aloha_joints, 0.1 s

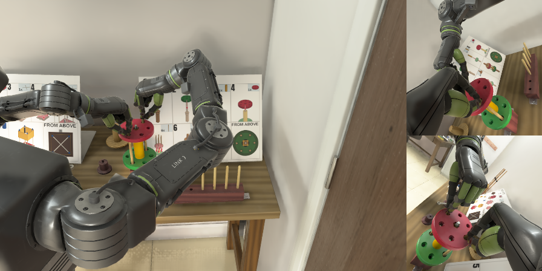R joints 82 15 -66 51 123 -90 -76, 529 -10 243, -12 27 -96, -38 88 29, 0, tips 14 38 123, 19 49 125, 6 44 68, -10 41 61, -21 40 55. L joints 67 30 -65 129 34 -85 57, 446 1 239, 27 -14 -95, -84 44 -30, 0, tips 15 -42 123, 17 -54 125, 6 -44 68, -9 -41 61, -21 -40 55. Torso joints 370. Base. Camera -232 -503 836, 74 30 -60, 38 -93 1
[1.167, 0.516, -1.127, 2.248, 0.590, -1.481, 1.002, 0.00, 0.015, -0.042, 0.123, 0.017, -0.054, 0.125, 0.006, -0.044, 0.068, -0.009, -0.041, 0.061, -0.021, -0.040, 0.055, 1.425, 0.264, -1.155, 0.884, 2.144, -1.570, -1.328, 0.00, 0.014, 0.038, 0.123, 0.019, 0.049, 0.125, 0.006, 0.044, 0.068, -0.010, 0.041, 0.061, -0.021, 0.040, 0.055, 0.370, 0.000, 0.000, 0.000]

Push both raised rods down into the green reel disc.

[1.156, 0.520, -1.134, 2.246, 0.581, -1.474, 1.001, 0.00, 0.015, -0.046, 0.123, 0.018, -0.051, 0.124, 0.006, -0.044, 0.069, -0.010, -0.041, 0.061, -0.021, -0.040, 0.055, 1.416, 0.266, -1.157, 0.888, 2.138, -1.565, -1.333, 0.00, 0.014, 0.042, 0.121, 0.019, 0.051, 0.125, 0.006, 0.044, 0.068, -0.010, 0.041, 0.060, -0.021, 0.040, 0.055, 0.370, 0.000, 0.000, 0.000]
